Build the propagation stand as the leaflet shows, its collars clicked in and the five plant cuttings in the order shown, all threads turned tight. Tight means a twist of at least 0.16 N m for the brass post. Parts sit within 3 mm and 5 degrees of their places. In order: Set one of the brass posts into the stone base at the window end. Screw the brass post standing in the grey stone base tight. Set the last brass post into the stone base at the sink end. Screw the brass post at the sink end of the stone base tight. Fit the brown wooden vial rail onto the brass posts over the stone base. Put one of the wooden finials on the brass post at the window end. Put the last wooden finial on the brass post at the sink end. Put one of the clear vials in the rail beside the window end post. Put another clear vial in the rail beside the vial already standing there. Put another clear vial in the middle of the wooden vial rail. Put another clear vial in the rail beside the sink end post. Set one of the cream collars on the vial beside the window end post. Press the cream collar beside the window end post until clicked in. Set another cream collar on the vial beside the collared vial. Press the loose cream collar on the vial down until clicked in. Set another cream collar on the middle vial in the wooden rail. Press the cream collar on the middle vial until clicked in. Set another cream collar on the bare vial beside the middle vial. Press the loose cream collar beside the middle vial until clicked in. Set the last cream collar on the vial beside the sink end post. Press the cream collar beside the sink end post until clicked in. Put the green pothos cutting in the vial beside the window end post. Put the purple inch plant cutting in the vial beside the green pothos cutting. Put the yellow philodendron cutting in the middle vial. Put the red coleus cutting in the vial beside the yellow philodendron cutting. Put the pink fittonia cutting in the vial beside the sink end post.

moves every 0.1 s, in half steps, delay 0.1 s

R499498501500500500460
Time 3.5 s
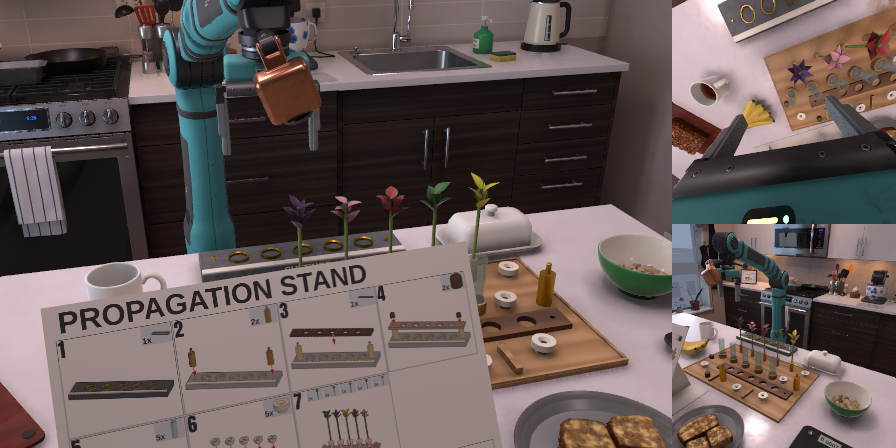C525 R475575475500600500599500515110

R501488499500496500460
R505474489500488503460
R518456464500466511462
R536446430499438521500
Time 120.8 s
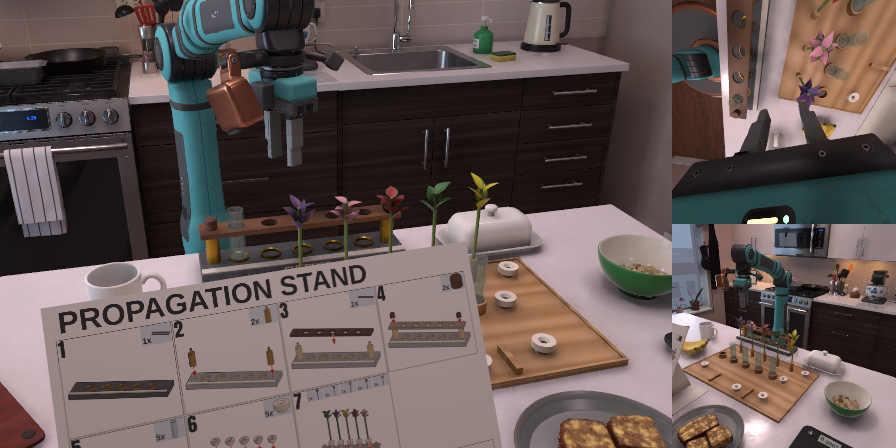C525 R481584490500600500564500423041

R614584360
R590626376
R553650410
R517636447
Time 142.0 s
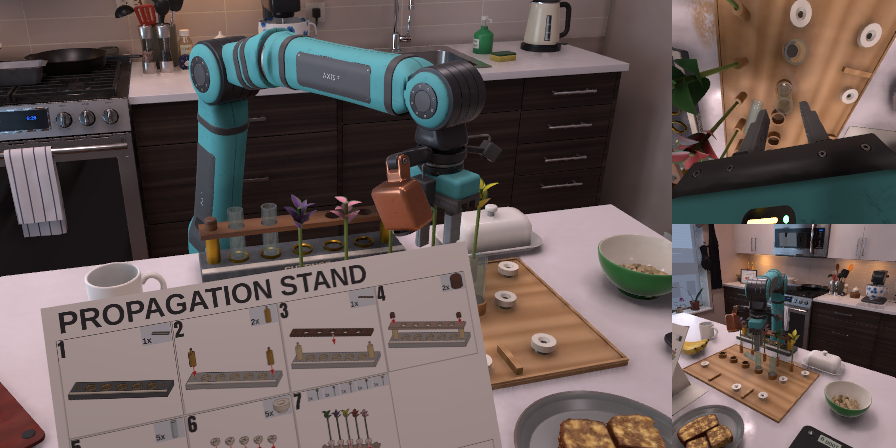C525 R534614473500600500563500422043

hold
hold
R496496502
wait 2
R497500500
R496506499499498499500
R494522500
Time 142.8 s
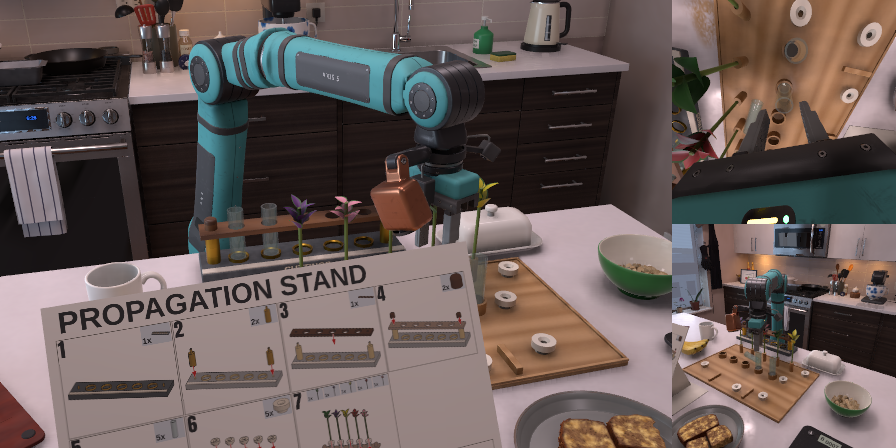C525 R534614473500600500563500422043

R496536502
R497548503
R499552501
R499542501
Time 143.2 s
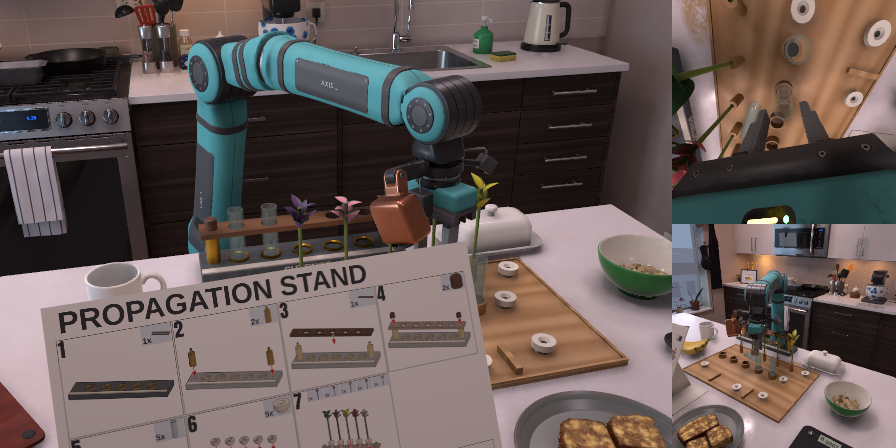C525 R534620473500600500564500423043

R496528502
hold
R497504503500500500497
R499498501500500500497
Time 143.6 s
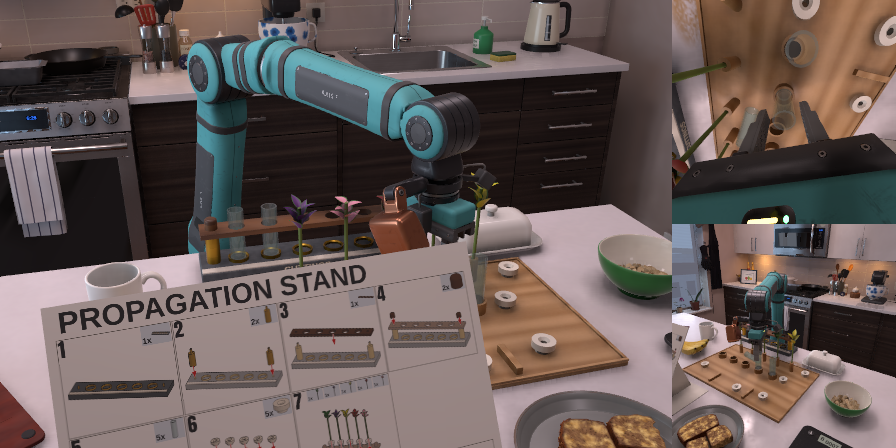C525 R534625473500600500564500423043

R499498501500500500497
hold
R499498501500500500497
hold
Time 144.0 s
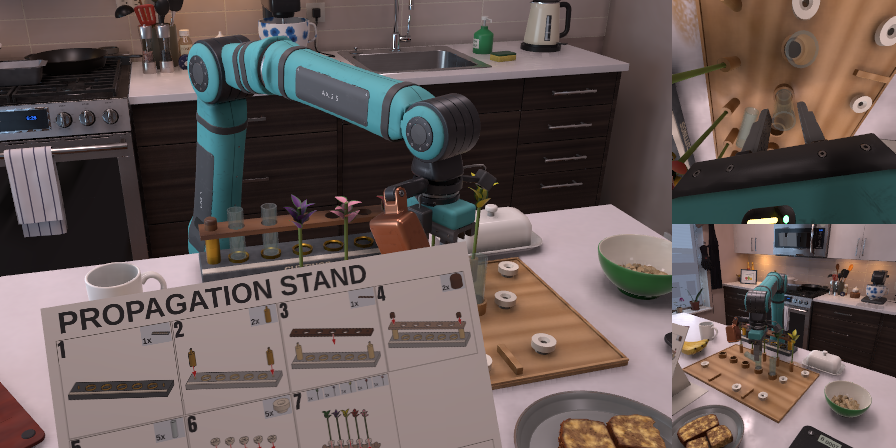C525 R534625473500600500564500423034

R499496501500500500497
hold
R496496502500500500497
hold
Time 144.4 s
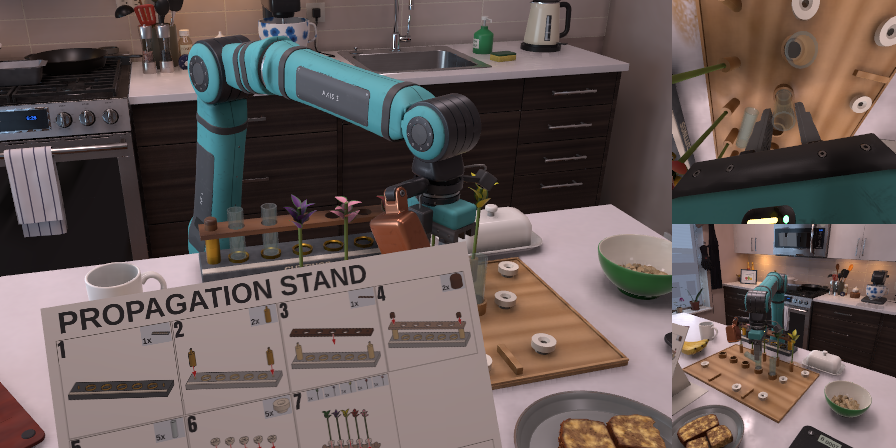C525 R534625473500600500564500423028

R497498503500500500497
hold
R499498501500500500497
R499498501500500500497
R499498501500500500497
R499498501499500499497
R497498503499500499497
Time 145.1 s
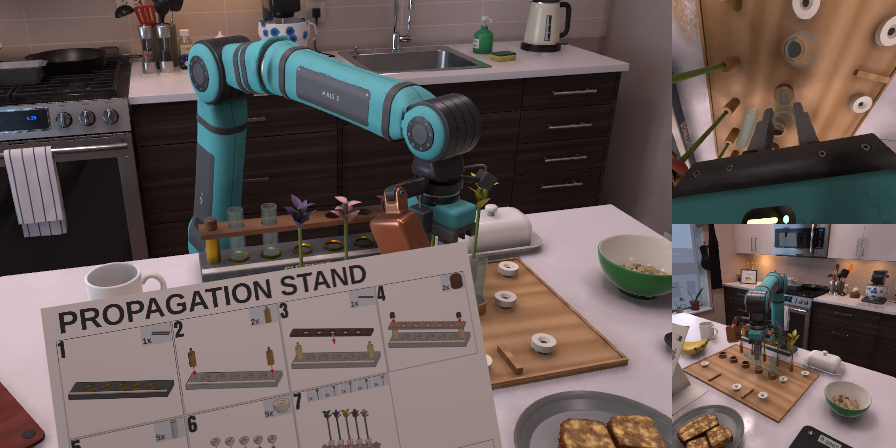C525 R534625473500600500564500423027

R497498503500500497497
R497498500501500499497
R497498500500500500497
R499492501500500500497
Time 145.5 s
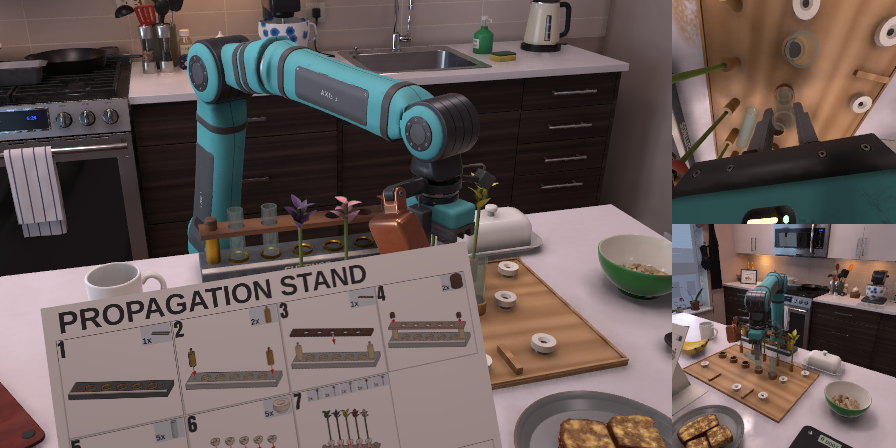C525 R534625473500600500564500423027

R499482501500500500497
R497456503500500500497
R496420502500500500497
R497386503500500500497
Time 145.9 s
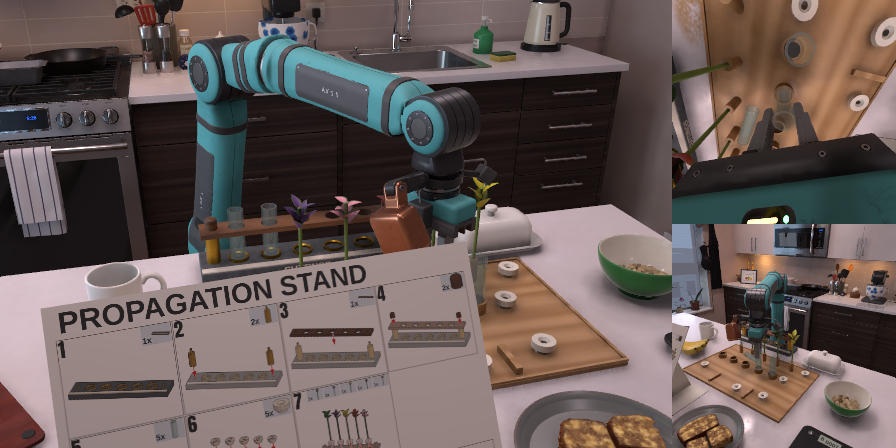C525 R534622473500600500564500423027

R499364501500500500497
R497354503
R494348506
R479334519
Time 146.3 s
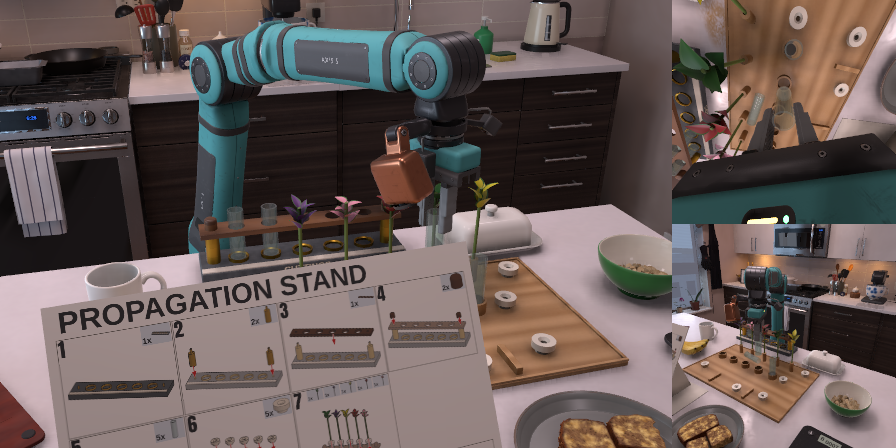C525 R534601473500600500564500423027

R457316539500502500500
R429310565
R400320593500504500500
R381364613500504500500
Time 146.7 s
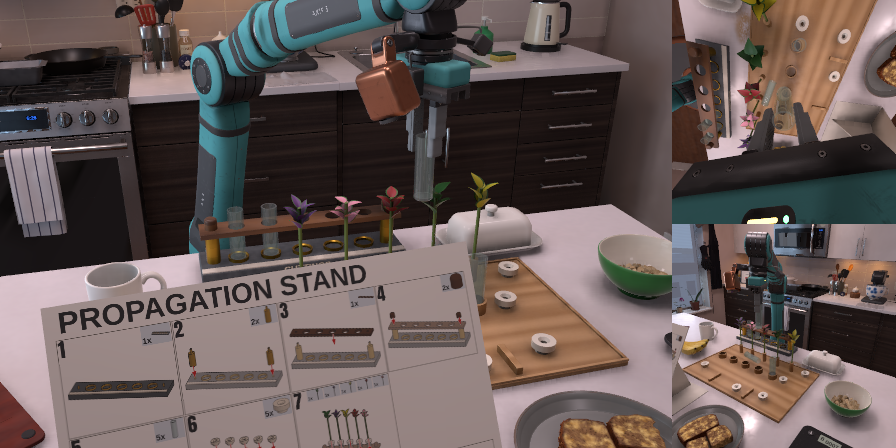C525 R527573479500600500563500422027

R370426622500504500500
R369492623500504500500
R371548621501504501500
R376598616501506501497
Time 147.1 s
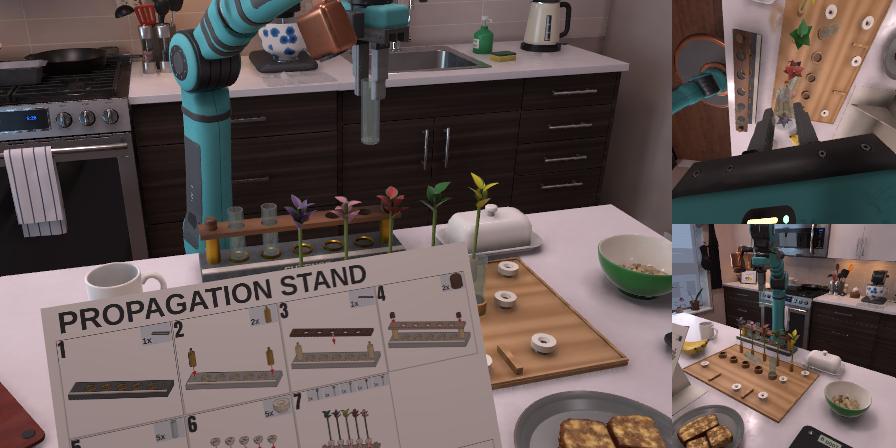C525 R508562497501600499561499421027

R377642615
R387668607500504500500
R399672594500504500500
R424644571
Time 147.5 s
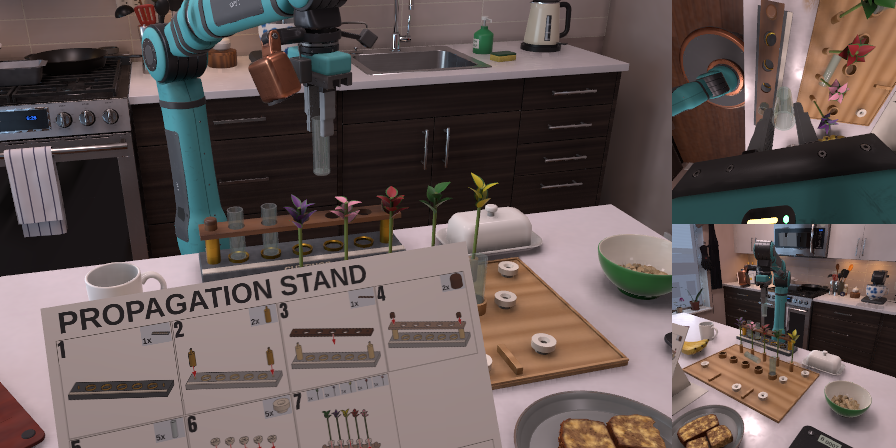C525 R489584515500600500559500419027

R454602545
R478558523
R492524509499500501497
R496506504500500500497
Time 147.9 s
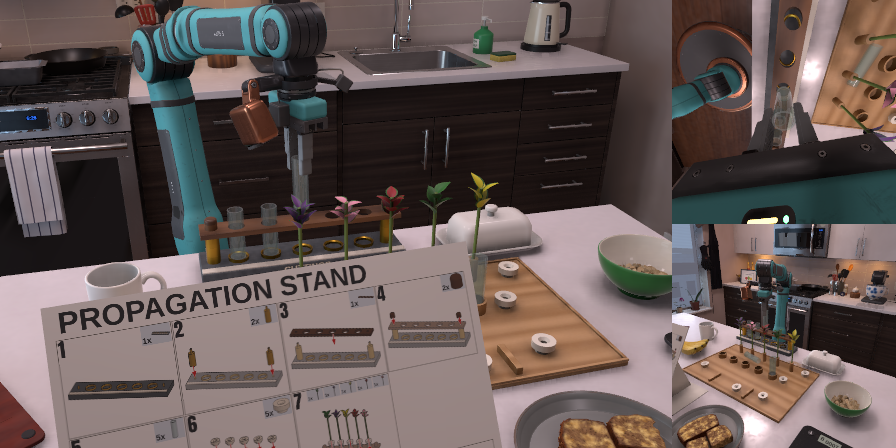C525 R482601522500600500558500419027

R497500503500500500497
R500498503500500500497
R500498503500500500497
R500496503500500500497
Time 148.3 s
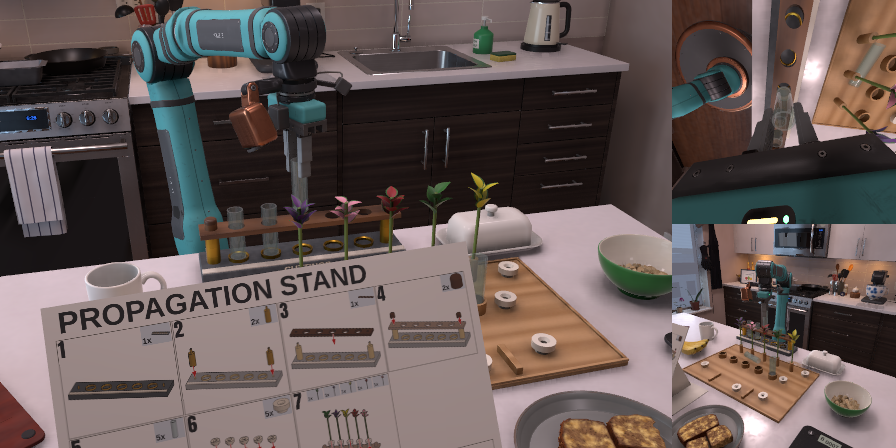C525 R481602523500600500558500419027

R499498501500500500497
R499498501500500500497
R499498501500500500497
R500498503500500500497
R500498503499500499497
R500498503499500499497
hold
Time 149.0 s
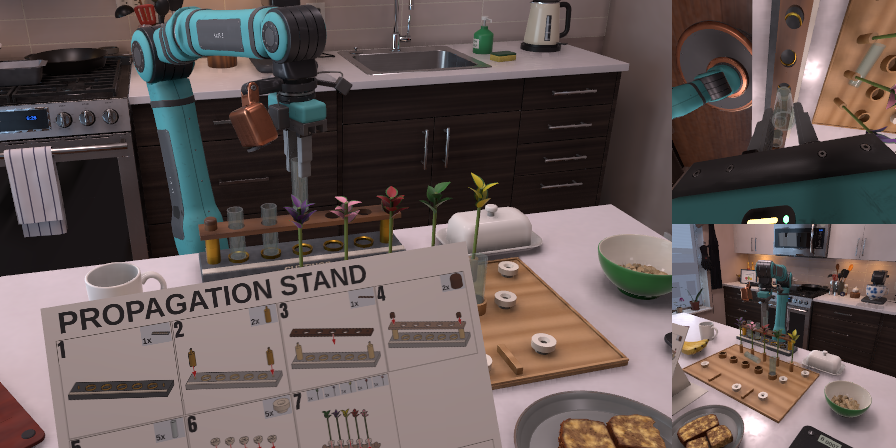C525 R481601523500600500558500419027

hold
R499498501500500500497
R499498501500500500497
R500498503500500500497
R501498501500500500497
R501498501499500501497
R501500501499500501497
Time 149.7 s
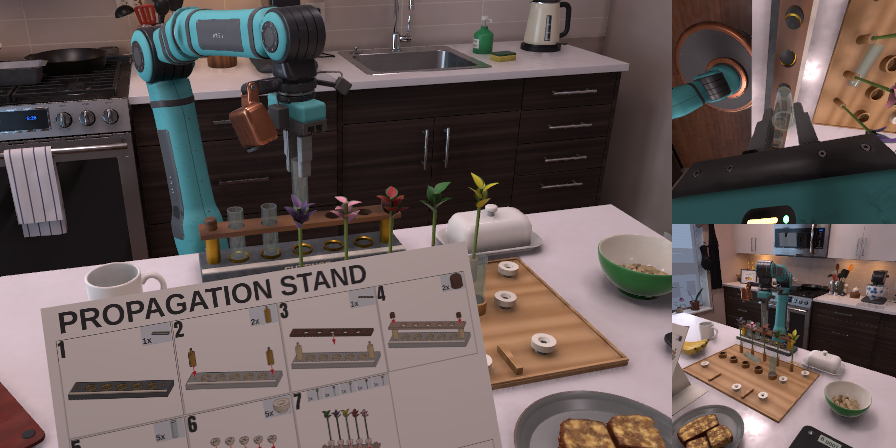C525 R481601523501600500558500419027

R500500503500500500497
R500498503500500500497
R499498501500500500497
R499500501500500500497
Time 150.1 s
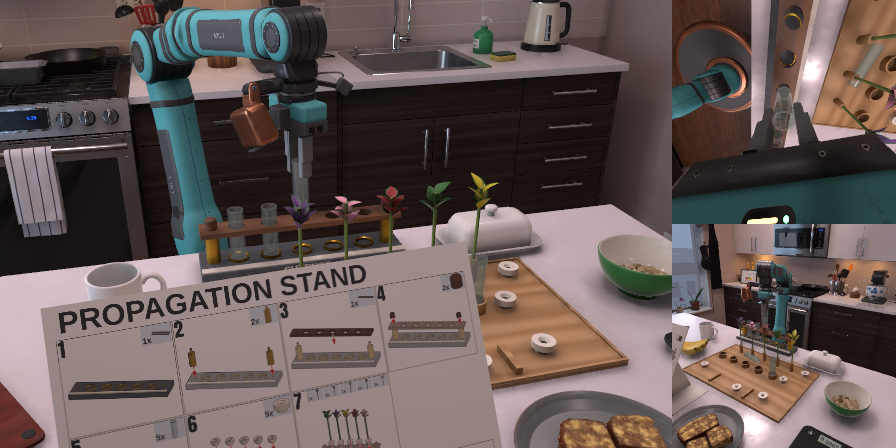C525 R482602523500600500558500419027

R499506504500500500497
R499510504500500500497
R499514504500500500497
R500514503
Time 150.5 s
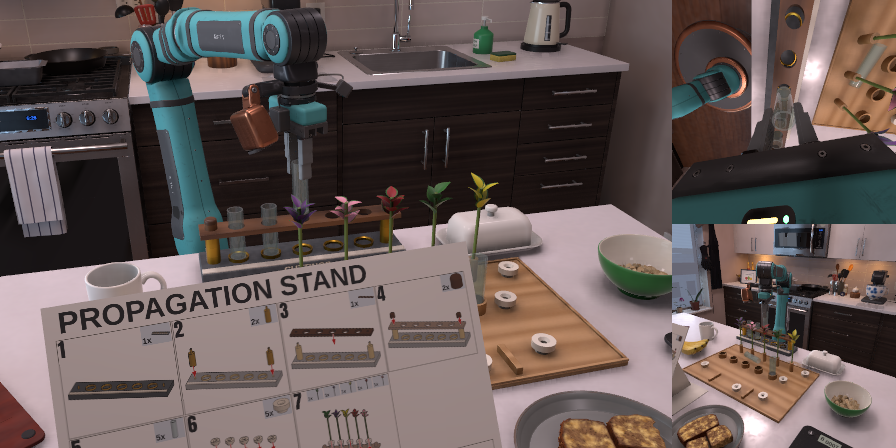C525 R482603523500600500558500419027

R500516503
R500518503500502500497
R499520501500500500497
R499522501
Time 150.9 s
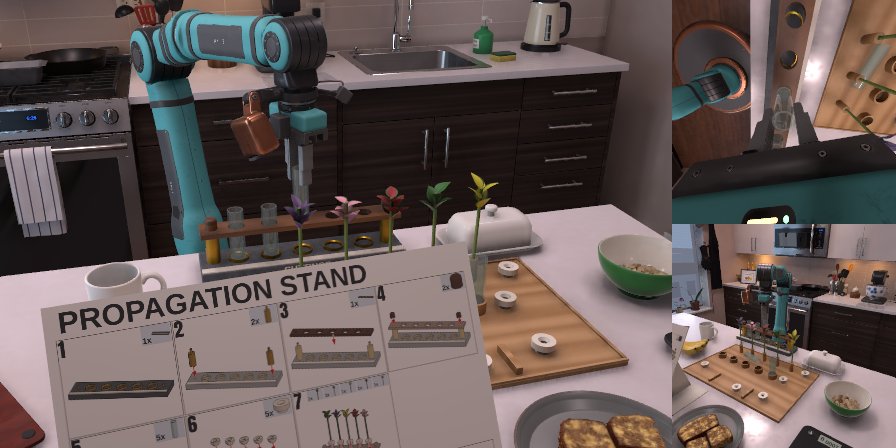C525 R482606523500600500558500419027

R499522501
R499528501500500500497
R500538503
R500548503
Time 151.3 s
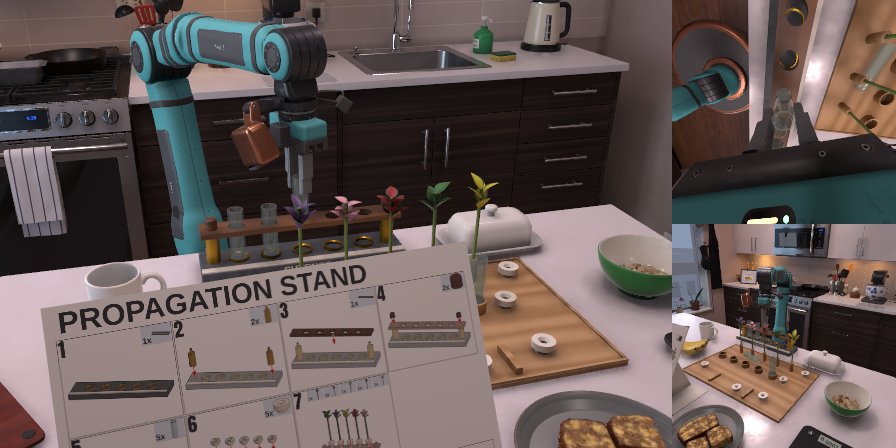C525 R482610523500600500558500419027

R500552503
R499548501
R499540501
R499528501
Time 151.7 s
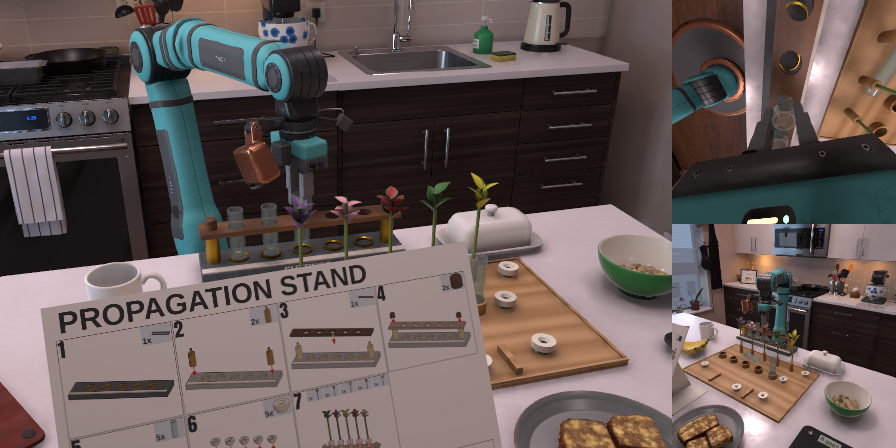C525 R482618523500600500558500419027

R499520501
R500512503499500499497
R500506503499500499497
R500500503500500500497
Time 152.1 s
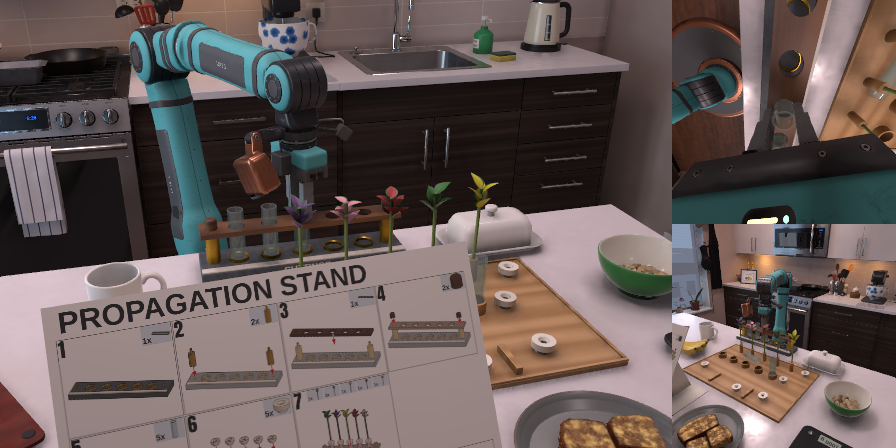C525 R482622523500600500558500419027

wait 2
R499500501500500500497
R499500501500500500497
R499500501500500500497
R500500503500500500497
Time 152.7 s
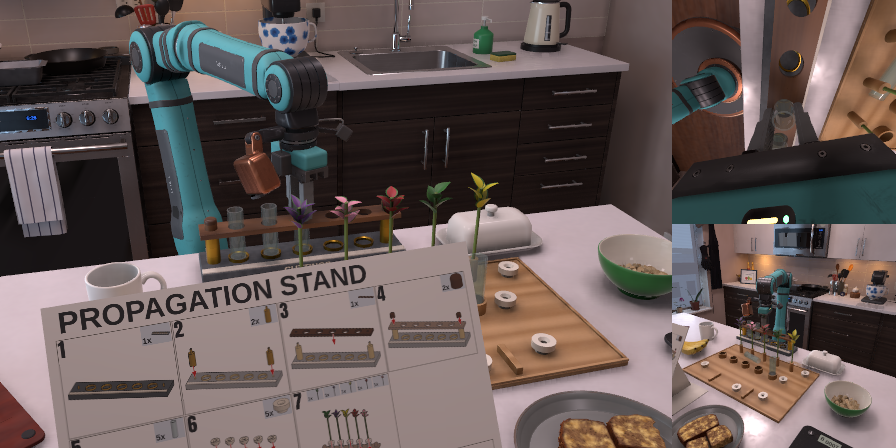C525 R482622523500600500558500419027

R500500503500500500497
R500500503500500500497
R500500503500500500497
R499500501500500500497
R499500501500500500513
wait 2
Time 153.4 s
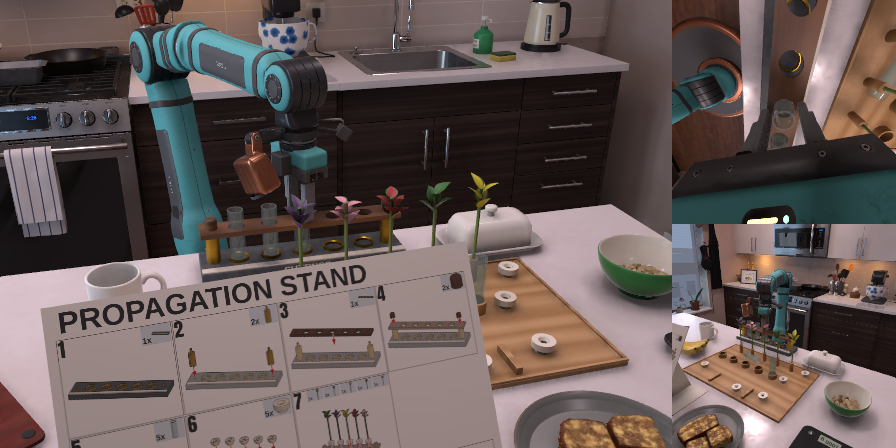C525 R481622523500600500558500419040

hold
R500492503
R500484503
R501458501
R504426498
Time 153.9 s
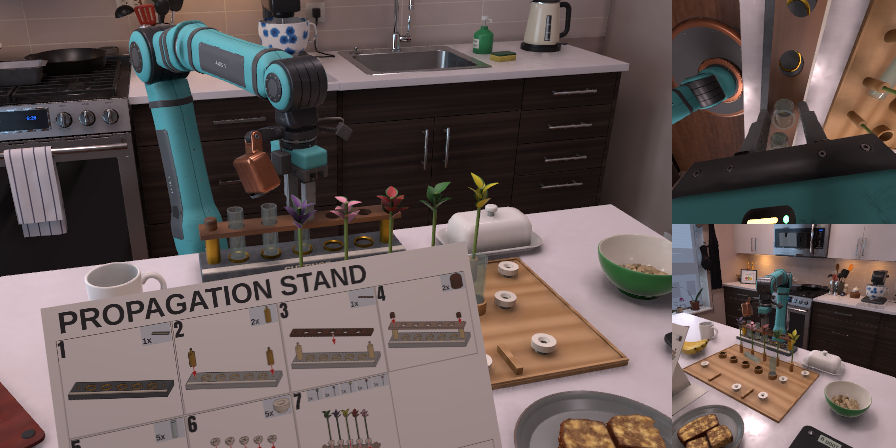C525 R481621523500600500558500419040

R520396488500500500503
R545378473
R578374453500498500500
R610374434
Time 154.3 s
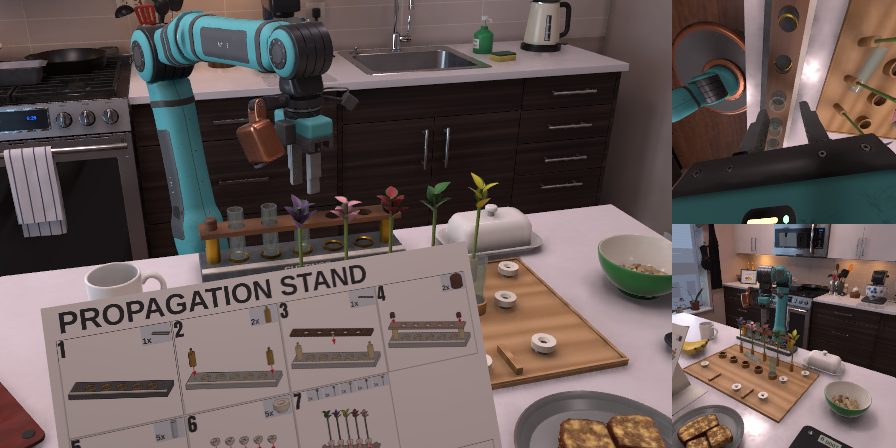C525 R485605520500600500558500419043

R631382418500496500500
R644394410
R649422407500496500500
R652456407501496499500
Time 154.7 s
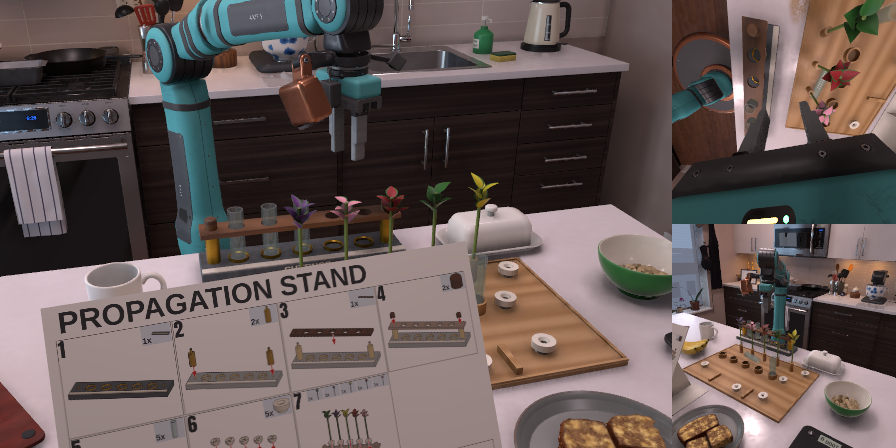C525 R505587507500600500560500420043

R652488407501496499500
R650508406501496499500
R646524407499496499500
R644538410499496499500
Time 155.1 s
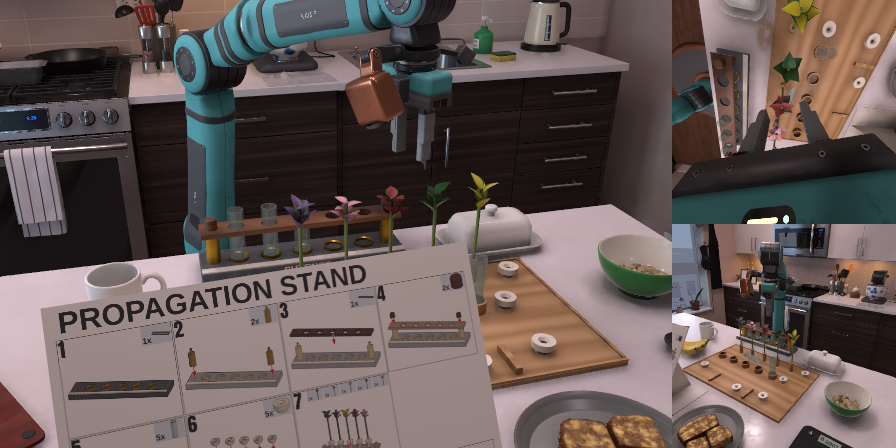C525 R529584492499600501561501421043

R625564421
R600594438
R564616459
R533626479
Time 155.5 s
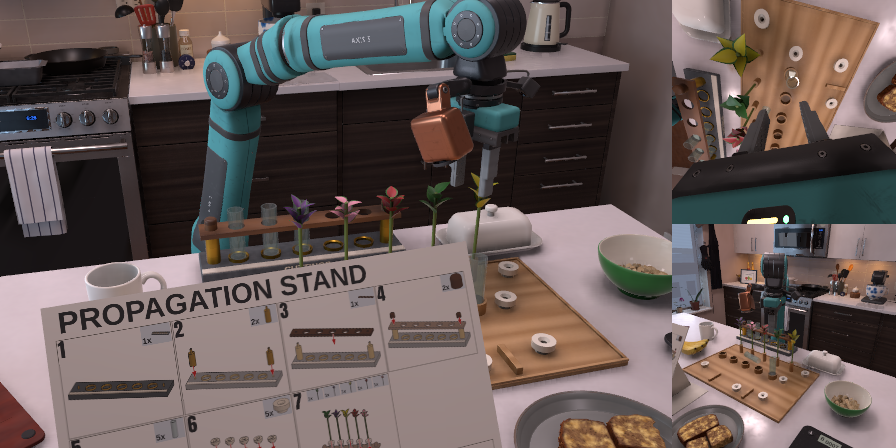C525 R549595479499600500562501422043

R513610493
R503580500
R499546501
R497520503
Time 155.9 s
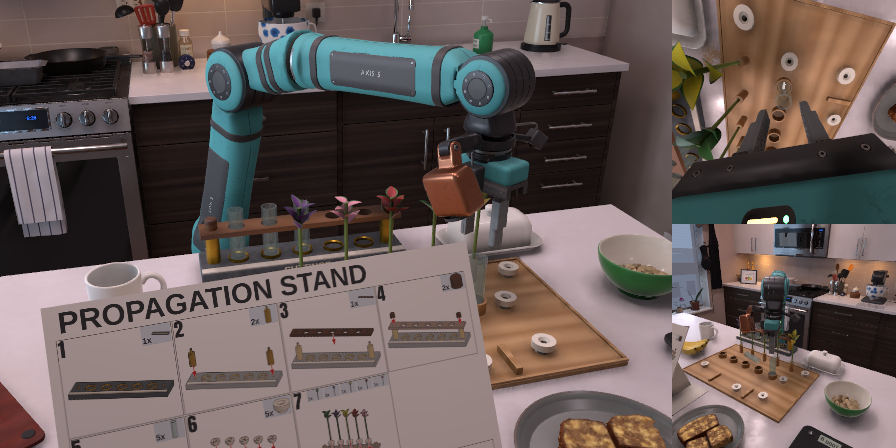C525 R552612477500600500563500422043

hold
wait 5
R496496502
hold
hold
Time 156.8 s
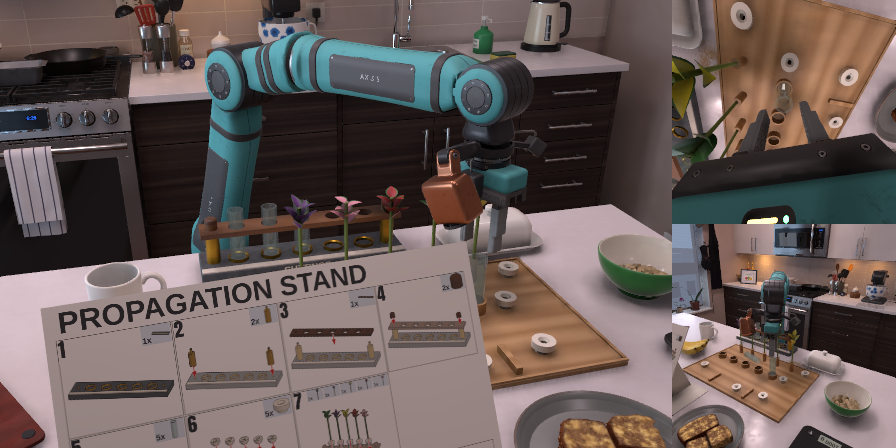C525 R552614477500600500562500422043

R497500503500498500500
R497508503
R497522503
R497538500
